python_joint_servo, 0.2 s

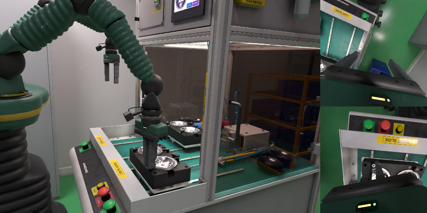R joints 39 48 4 100 -5 33 -41, 425 -464 108, 0 1 -100, -14 99 1, 13. L joints -2 36 3 76 -2 68 5, 571 158 316, 0 0 -100, 0 100 0, 110. Torso joints 789. Base. Camera 25 -1056 460, 58 79 -21, 81 -59 3
right.servo_j([0.685, 0.831, 0.065, 1.740, -0.080, 0.579, -0.717])
right.gripper.move(0.013)
left.servo_j([-0.039, 0.620, 0.054, 1.333, -0.034, 1.189, 0.095])
left.gripper.move(0.110)
torso.move(0.789)
base.move(0.000, 0.000, 0.000)

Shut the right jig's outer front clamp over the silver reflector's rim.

right.servo_j([0.685, 0.830, 0.065, 1.742, -0.080, 0.579, -0.718])
right.gripper.move(0.024)
